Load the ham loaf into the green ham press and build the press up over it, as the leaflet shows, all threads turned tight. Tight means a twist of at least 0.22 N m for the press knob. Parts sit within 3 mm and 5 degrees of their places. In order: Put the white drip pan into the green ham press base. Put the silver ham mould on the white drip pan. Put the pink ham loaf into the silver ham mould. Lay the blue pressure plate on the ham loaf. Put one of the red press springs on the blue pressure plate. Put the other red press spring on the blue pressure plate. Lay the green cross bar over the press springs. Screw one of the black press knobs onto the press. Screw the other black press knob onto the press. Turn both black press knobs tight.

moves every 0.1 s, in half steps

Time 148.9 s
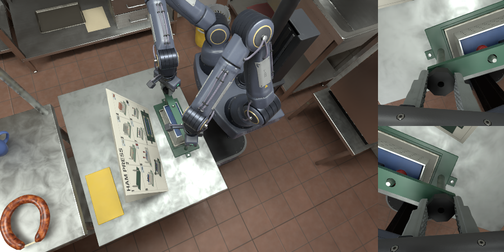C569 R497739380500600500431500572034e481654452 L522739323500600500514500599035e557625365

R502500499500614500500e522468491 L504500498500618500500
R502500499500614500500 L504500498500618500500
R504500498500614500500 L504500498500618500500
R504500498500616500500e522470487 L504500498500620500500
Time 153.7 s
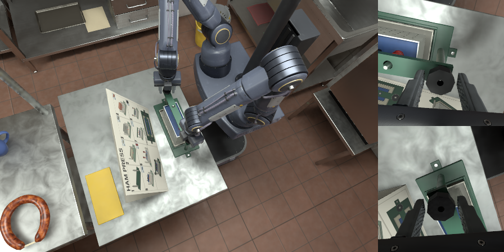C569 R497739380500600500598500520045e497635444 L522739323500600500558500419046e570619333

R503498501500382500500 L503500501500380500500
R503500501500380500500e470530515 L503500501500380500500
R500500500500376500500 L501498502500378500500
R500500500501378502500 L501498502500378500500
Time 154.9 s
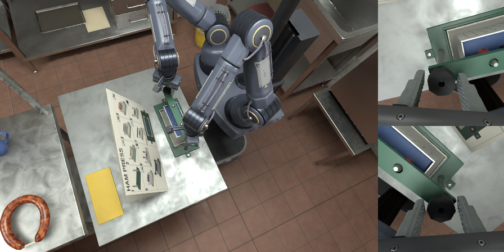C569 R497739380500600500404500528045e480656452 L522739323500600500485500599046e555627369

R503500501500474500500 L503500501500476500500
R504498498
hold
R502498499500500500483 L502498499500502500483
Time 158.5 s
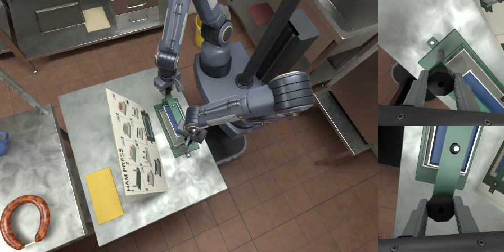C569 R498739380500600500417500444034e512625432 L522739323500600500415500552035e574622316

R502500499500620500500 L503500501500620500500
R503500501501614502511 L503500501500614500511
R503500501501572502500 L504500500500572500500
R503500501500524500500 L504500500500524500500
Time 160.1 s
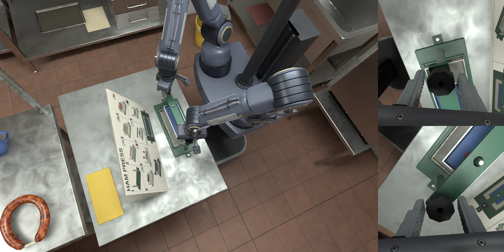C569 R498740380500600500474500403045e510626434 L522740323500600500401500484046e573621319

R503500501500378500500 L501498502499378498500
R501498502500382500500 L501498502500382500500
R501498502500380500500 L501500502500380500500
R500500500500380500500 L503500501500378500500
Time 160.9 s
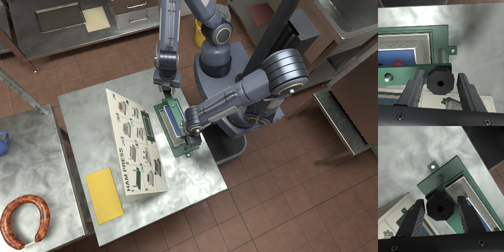C569 R498739380500600500600500496045e499633442 L522739323500600500538500407046e570619330

R503500501500378500500 L502500499500378500500
R503500501500380500500 L503498501500382500500
R503500501501378502500e470528515 L504498503500380500500
R502498499500378500500 L503500501500378500500e481504556
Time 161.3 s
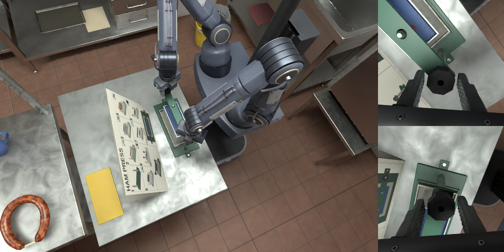C569 R498740380500600500565500576045e494638445 L522739323500600500596500472046e567619338

R503498501500378500500 L503500501500378500500
R501500502500380500500 L501498502500380500500
R501500502500380500500 L503498501500380500500
R502500499500380500500 L502500499500380500500
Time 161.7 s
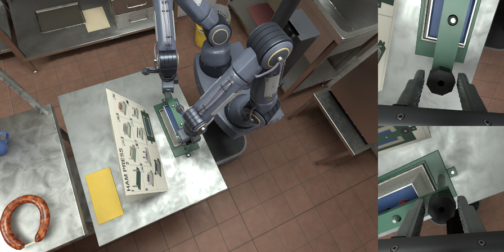C569 R497740380500600500481500598045e488644448 L522739323500600500581500558046e563620351

R502498499500380500500e471536513 L502500499500382500500
R503498501500380500500 L502500499500382500500
R503500501500378500500 L503500501500380500500
R503500501500388500500 L501498502500390500500
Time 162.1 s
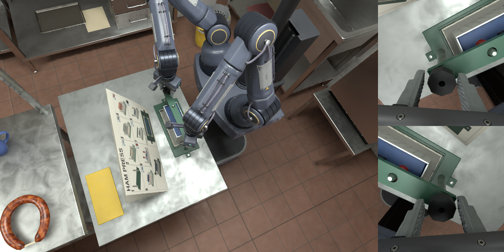C569 R498740380500600500411500545045e482652451 L522740323500600500505500600046e557625365

R503500501500432500500 L503498501500432500500
R502498499498474501500 L502500499500474500500
L502500499500496500500
R502498499500500500500
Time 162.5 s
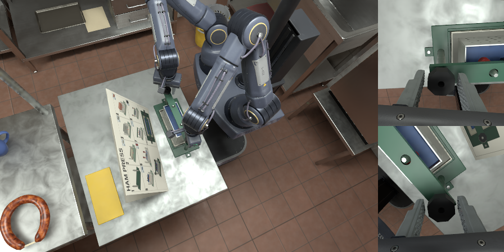C569 R498739380500600500401500516045e481654452 L522740323500600500474500597046e554628370

R503500501
R503500501500500500482 L503498501500502500483
hold
hold
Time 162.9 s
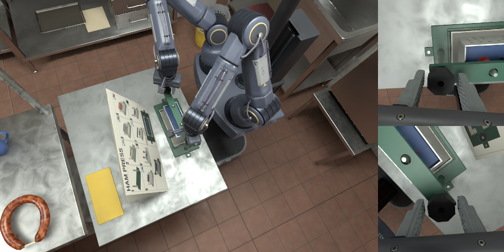C569 R498740380500600500401500516042e481654452 L522739323500600500474500597040e554628370

L504500498
hold
hold
R502498499500508500500 L502500499500508500493
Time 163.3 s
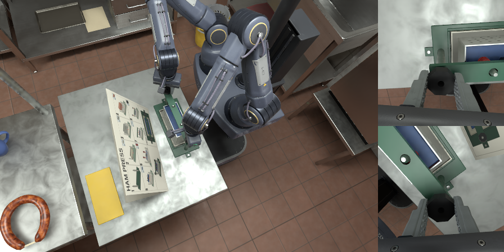C569 R497740380500600500401500517034e481654452 L522739323500600500475500597035e554628370

R503500501500550500504e505492497 L502500499500550500504
R503500501500596500500 L504500500500594500500
R503500501500618500500 L504500500500616500500
R503500501500622500500 L504500498500620500500
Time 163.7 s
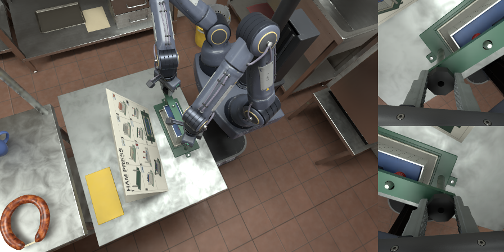C569 R497740380500600500434500575034e484649450 L522739323500600500542500591035e559623362

R503500501500622500500e522470487 L504500498500622500500
R504500500500620500500 L504500498500622500500
R504500498500620500500 L504500498500620500500
R504500498500622500500 L502500499500622500500
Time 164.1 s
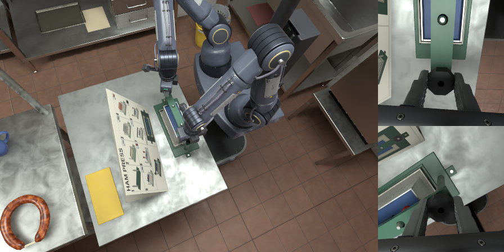C569 R497740380500600500518500598034e489642447 L522739323500600500597500524035e564619348

R504500498500620500500 L502500499500620500500
R504500498500622500500 L502500499502620499500
R504500498500620500500e522480487 L502500499502618499500
R504500498500620500500 L502500499500618500500
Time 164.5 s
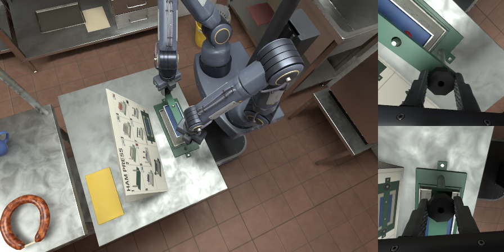C569 R497740381500600500588500547034e495636444 L522739323500600500579500439035e568619336

R504500498500618500500 L502500499500618500500
R504500498500622500500 L502500499500622500500
R503500496500620500500 L502500499500620500500
R503500496500622500500 L502500499500622500500
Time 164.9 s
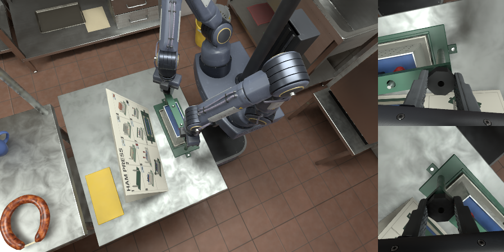C569 R498740381500600500592500461034e501631441 L522740323500600500502500400035e571620328

R501500497498622501500e519486484 L502500499500620500500
R501500497498622501500 L502500499500622500500
R501500497500618500500 L502500499500620500500
R501500497500620500500 L502500499500620500500
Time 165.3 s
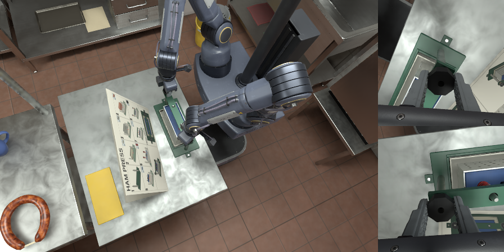C569 R498740380500600500527500404034e506628437 L522740323500600500423500436035e572621322

R502500499501622502500 L502500499500620500500
R502500499501622502500 L503500501500622500500e502506486
R502500499500620500500 L503500501500620500500
R502500499500620500500 L503500501500620500500
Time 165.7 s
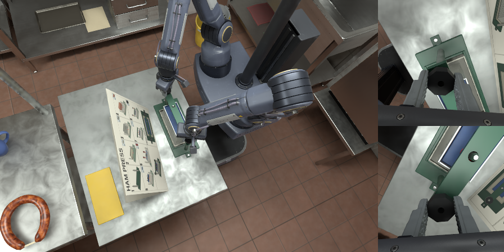C569 R498740380500600500441500420034e511625433 L522740323500600500402500521035e573622318

R502500499500622500500e521492483 L503500501500622500500
R502500499500620500500 L503500501500620500500
R502500499500620500500 L503500501500620500500
R502500499500612500511 L503500501500614500511
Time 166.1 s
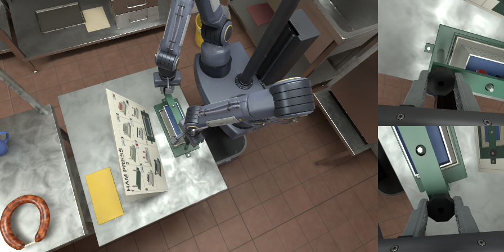C569 R497740380500600500400500495034e516623429 L522740323500600500454500589035e574623313

R502500499500570500500e524492477 L503500501500572500500
R503500501500528500500
hold
hold
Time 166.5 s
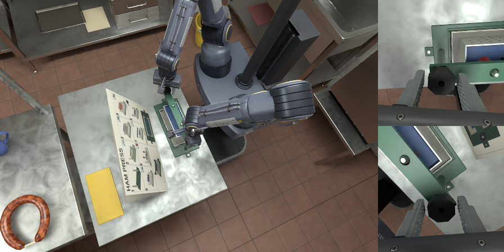C569 R498740380500600500401500517045e520622427 L522740323500600500474500597046e574624312

hold
R501498502501490502500 L503500501500492500500
R501498502500450500500 L503500501500450500500
R503500501500404500500 L501498502500406500500
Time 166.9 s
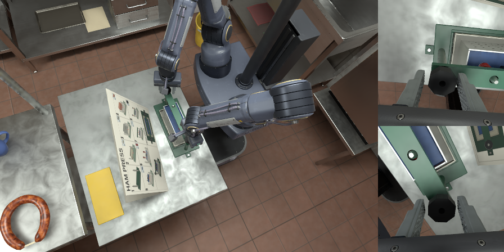C569 R498740380500600500400500492045e519622427 L522740323500600500451500587046e574624313

R501500502500384500500 L499498503500384500500
R501498502500380500500 L500498500500378500500
R501498502500380500500 L503500501500378500500e492492524
R503500501500380500500 L503498501500380500500
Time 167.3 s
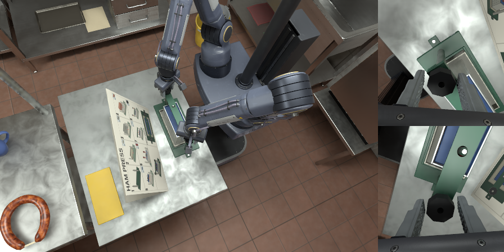C569 R498740380500600500444500417045e514624431 L522740323500600501401500517046e574622316

R501500502500378500500e470514520 L501498502499380498500
R501500502500378500500 L501500502499378498500
R501500502500378500500 L501500502500378500500
R503498501500378500500 L503498501500378500500
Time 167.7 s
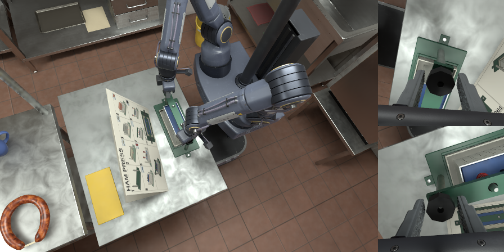C569 R497740380500600500530500405045e508627435 L522740323500600501425500434046e572621321

R503498501500378500500 L503498501500378500500
R503500501500380500500 L501500502500380500500
R503500501500380500500 L501500502500380500500
R500500500500380500500e471520517 L503498501499380498500e489496537
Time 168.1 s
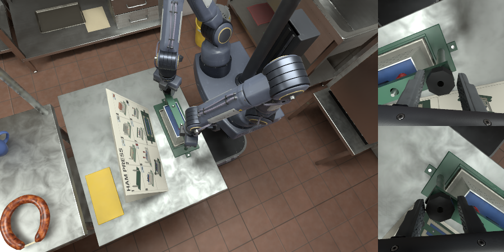C569 R498740380500600500593500464045e504629439 L522740323500600500505500400046e571620326

R501498502500380500500 L503498501499380498500
R501498502500378500500 L501498502500378500500
R503500501501378502500 L503500501500378500500
R502500499500380500500e470524515 L503500501500380500500
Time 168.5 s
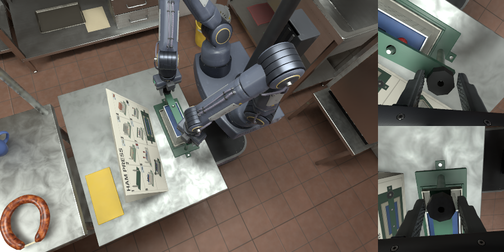C569 R498740380500600500586500550045e498634442 L522740323500600500581500442046e569619334

R503500501500380500500 L502500499500380500500
R501500502500378500500 L500498500500380500500
R503498501500380500500 L503498501500380500500e480504559
R502498499500378500500 L503498501500378500500
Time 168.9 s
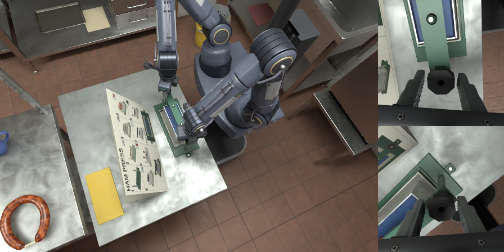C569 R497740380500600500515500599045e492639446 L522740323500600501596500527046e565619344

R503500501500378500500e471534517 L503500501500380500500
R503500501500378500500 L501500502500378500500
R501498502500382500500 L503500501499382498500
R502498499498380501500 L502498499499380498500
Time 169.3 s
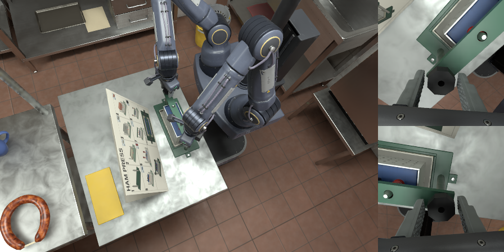C569 R497740380500600500432500573045e486646449 L522740323501600500538499593046e560622358

R502500499498380501500e471538513 L502498499498382501500
R503500501500386500500 L503500501498390501500
R503500501500430500500 L503500501500430500500
R502500499500474500500
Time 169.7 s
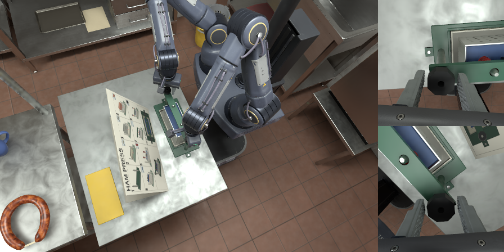C569 R497740380500600500401500517045e482652451 L522740323500600500474500597046e554628370

R502498499
hold
R502498499500500500483 L503500501500500500482
hold
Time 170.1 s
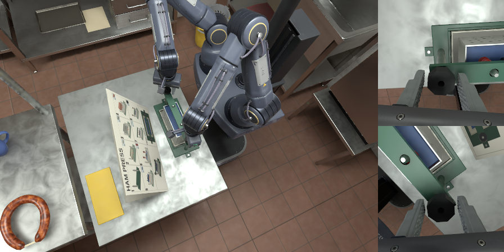C569 R497740380500600500401500516045e481653451 L522740323500600500474500597046e554628370

hold
L502498499
hold
hold
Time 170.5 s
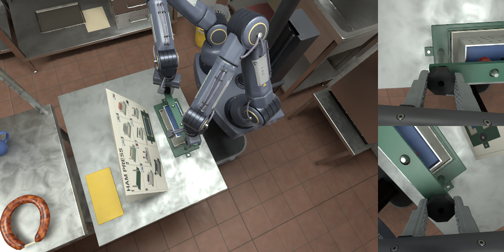C569 R497740380500600500401500516034e481653451 L522740323500600500474500597035e554628370

R503500501501508502494 L502498499500508500500
R503500501501544502500 L502498499500542500500
R503500501500582500500 L502498499500578500504
R503500501500602500500 L502500499500596500500
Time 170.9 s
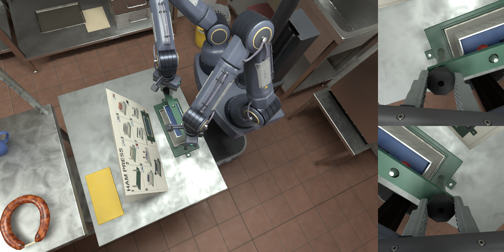C569 R497740380500600500416500554034e483650450 L522740323500600500513500599035e556625366

R503500501500606500500e521472489 L502498499500600500500
R503500501500604500500 L502498499501600502500
R504500500500604500500 L502498499501598502500
R504500500500604500500 L502500499501598502500
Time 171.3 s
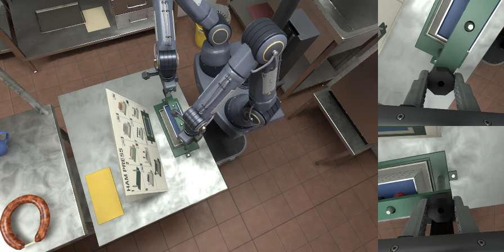C569 R497740380500600500479500598034e488643448 L522740323500600500577500564035e561621354

R504500500500606500500e521478487 L502500499500600500500
R504500500500604500500 L502500499500598500500
R504500498500606500500 L502500499502600499500
R504500498500604500500 L502500499502600499500
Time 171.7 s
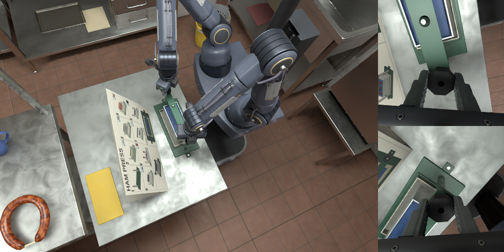C569 R497740381500600500553500585034e493638445 L522740323500600500600500496035e565619344

R504500498500606500500 L503498501502602499500
R504500498500604500500 L503498501500600500500
R504500498500606500500 L503498501500600500500
R504500498500606500500e515486486 L503498501500600500500
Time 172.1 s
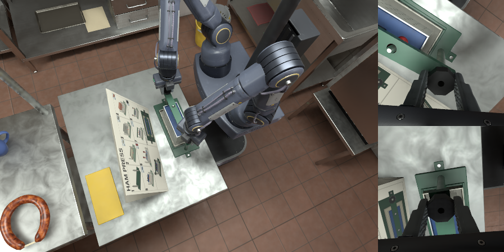C569 R497740381500600500597500523034e499633442 L522740323500600500570500429035e568619335

R503500496500604500500 L503498501500598500500
R503500496500604500500 L503498501500600500500
R503500496500604500500 L502500499502600499500
R501500497500604500500 L502498499500600500500
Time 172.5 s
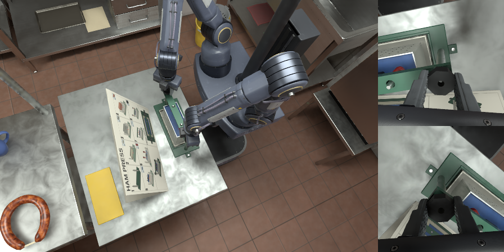C569 R498740381500600500586500448034e503630439 L522740323500600500504500400035e570620328

R501500497500606500500 L502498499500600500500
R501500497500604500500 L502498499500598500500
R501500497500604500500 L502498499500600500500
R501500497500604500500e516492487 L502498499500598500500
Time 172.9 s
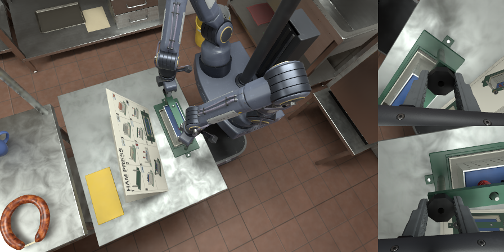C569 R498740380500600500524500403034e508627436 L522740323500600500435500424035e571621322

R501500497500604500500 L502498499500598500500
R499500498500604500500 L502498499500598500500
R500500500500604500500 L502498499500600500500
R500500500501606502500 L502498499500600500500
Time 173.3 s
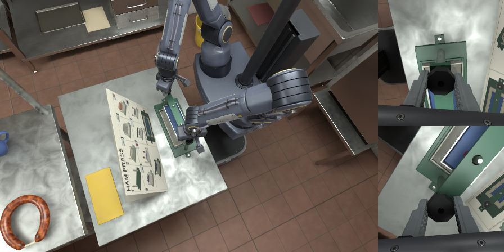C569 R498740380500600500449500414034e512625433 L522740323500600500401500488035e573622318

R500500500501604502500 L502498499500598500500e502502490
R500500500501604502500 L502498499500600500500
R500500500500604500500 L502498499500600500500
R500500500500592500500e516494487 L502498499500588500500
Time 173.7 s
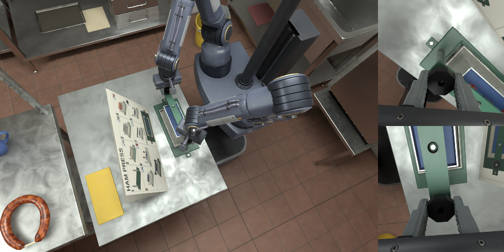C569 R498740380500600500404500473034e517623429 L522740323500600500418500557035e573623315

R501498502501580502500 L502498499500578500500
R503498501501568502500 L502498499500564500500
R503498501500552500500e521494480 L502498499500550500500
R503498501500538500500 L502498499500536500500
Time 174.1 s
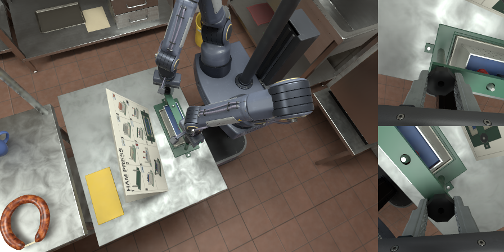C569 R497740380500600500402500518034e520622426 L522740323500600500450500587035e574623313

R503498501501528502500e521496480 L502498499500526500500
R503498501501516502500 L502498499500516500500
hold
hold
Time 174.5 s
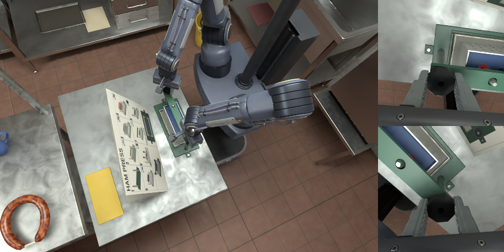C569 R497740380500600500404500526034e523621423 L522740323500600500457500590035e574624313

L503498501500500500500
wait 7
R503498501500502500515 L503498501500500500515
hold
hold
hold
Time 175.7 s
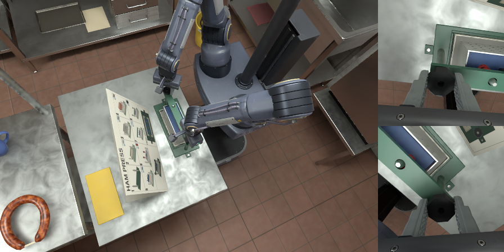C569 R498740380500600500404500527043e523621423 L522740323500600500457500590041e574624313

hold
hold
hold
R501490502 L501488502
